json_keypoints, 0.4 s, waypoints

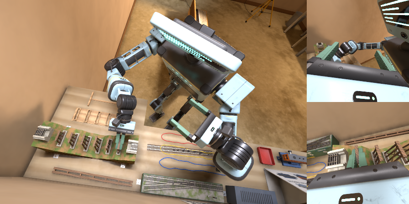R 639 61 136, 62 52 -58, 64 -77 0, 7. L 421 163 392, 8 -99 -7, -99 -7 -8, 110. Base. Camera 694 196 837, -42 -25 -87, -72 68 15
{"right": {"points": [564.2, -1.3, 206.6, 630.4, 71.5, 136.5, 648.0, 50.4, 136.5]}, "left": {"points": [412.1, 282.5, 400.5, 356.6, 158.5, 387.1, 485.9, 167.7, 397.2]}, "base": [0.0, 0.0, 0.000]}

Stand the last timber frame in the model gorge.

{"right": {"points": [564.9, -1.9, 199.2, 633.0, 68.5, 129.2, 646.2, 52.9, 129.3]}, "base": [-0.2, 0.2, 0.000]}
